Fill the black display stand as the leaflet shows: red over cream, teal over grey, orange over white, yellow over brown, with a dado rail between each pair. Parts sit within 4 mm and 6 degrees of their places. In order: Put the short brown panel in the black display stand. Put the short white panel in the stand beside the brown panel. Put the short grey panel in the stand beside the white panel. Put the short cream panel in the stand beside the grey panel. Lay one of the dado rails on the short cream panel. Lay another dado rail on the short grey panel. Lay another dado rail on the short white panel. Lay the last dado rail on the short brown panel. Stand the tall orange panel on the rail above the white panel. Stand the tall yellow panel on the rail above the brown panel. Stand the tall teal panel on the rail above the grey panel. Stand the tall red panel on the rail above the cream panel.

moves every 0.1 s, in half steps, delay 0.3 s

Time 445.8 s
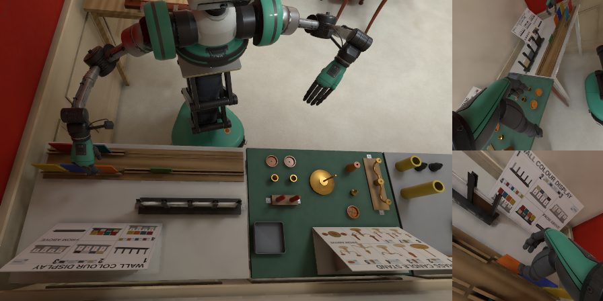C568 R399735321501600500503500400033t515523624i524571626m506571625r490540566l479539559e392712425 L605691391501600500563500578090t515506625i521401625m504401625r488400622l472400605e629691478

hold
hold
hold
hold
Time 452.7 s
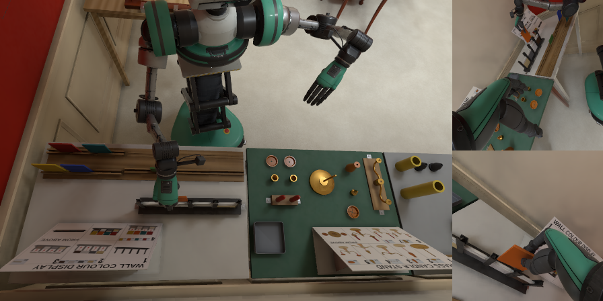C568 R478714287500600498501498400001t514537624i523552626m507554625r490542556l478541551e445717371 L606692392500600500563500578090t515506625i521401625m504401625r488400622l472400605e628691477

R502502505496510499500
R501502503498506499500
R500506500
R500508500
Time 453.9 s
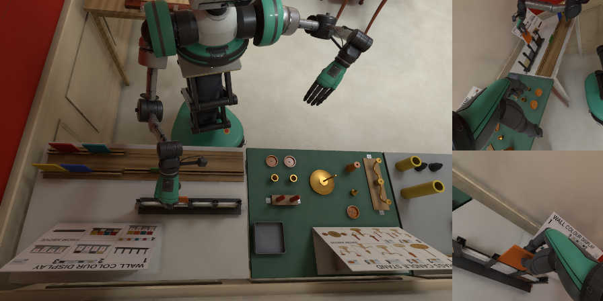C568 R478719287501600494493494400001t514537624i524552626m507554625r490543556l478541551e445720375 L607692392500600500563500578090t515506625i521401625m504401625r488400622l472400605e628691477

R500526500
R499520502
R500516500
hold
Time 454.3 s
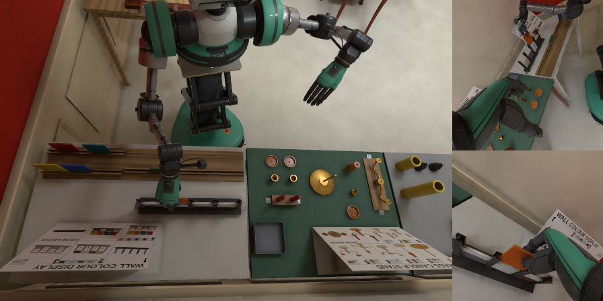C568 R478725287501600494493494400001t515537624i524552626m507554625r490543556l478541551e444722377 L607692392500600500563500578090t515506625i521401625m504401625r488400622l472400605e628691477

R500502500
Ri498491497
hold
Rt502514496i498493498m499493497
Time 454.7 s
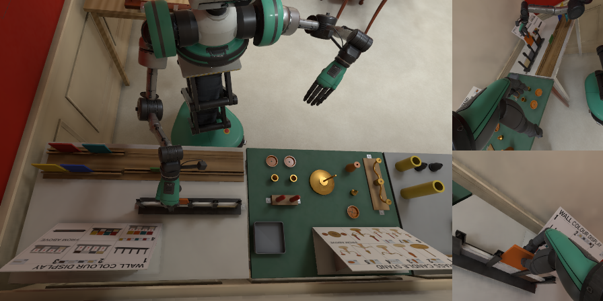C568 R478727287501600494493494400001t514537624i524552626m507554625r490543556l478541551e444724378 L606692392500600500563500578090t515506625i521401625m504401625r488400622l472400605e628691477

Rt501505499i499498499m500498499
R500498500t500499500i500502500m500501500
Ri500503501m500502500
Rt500499499i500503500m500502500
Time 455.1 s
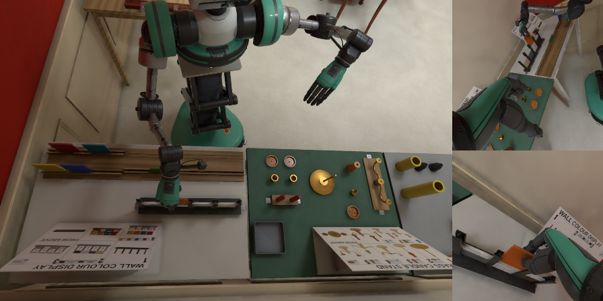C568 R478727287501600494493494400001t515536625i525551626m507554625r490543556l478541551e444724378 L606692392500600500563500578090t515506625i521401625m504401625r488400622l472400605e628691477

Rt500499499i500505501m500503500
Rt500495500i500508500m500505500r500499501l500499501
Rt500490500i500513500m500510500r500498504l500499504
R499494502t500488500i499514499m500513500l500499503
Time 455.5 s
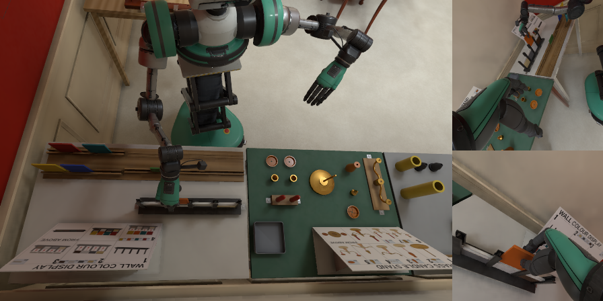C568 R478727287501600494493494400005t515534625i524553626m507556625r490543556l478541551e444724378 L607692392500600500563500578090t515506625i521401625m504401625r488400622l472400605e628691477

R497474503t501493500i499511499r500499507l501499506
R488450504
R460438510i500502500r500500504l501499504
R427444517r500500502
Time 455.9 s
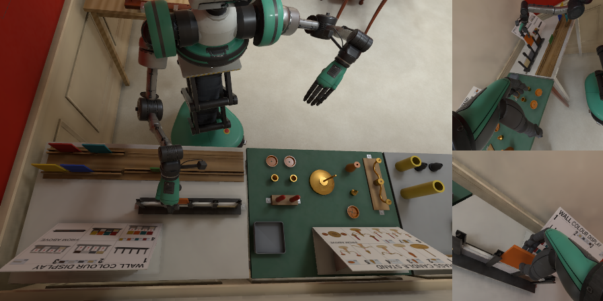C568 R478726287501600494493495400029t514524624i524568626m507568625r490541560l478540554e444724378 L607692392500600500563500578090t515506625i521401625m504401625r488400622l472400605e628691477

R398472526502498501500m499500500
R381502532
R371522535503496499500r500500501
R371524535503496499500
